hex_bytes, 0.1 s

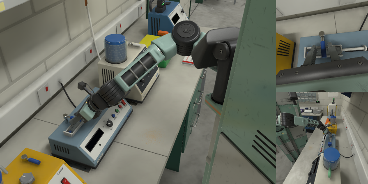R -253 713 835, -71 68 18, 25 -1 97, 34. Camera 862, 0 58 82, 100 0 0

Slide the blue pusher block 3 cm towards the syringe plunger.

8028127F9800800800B02
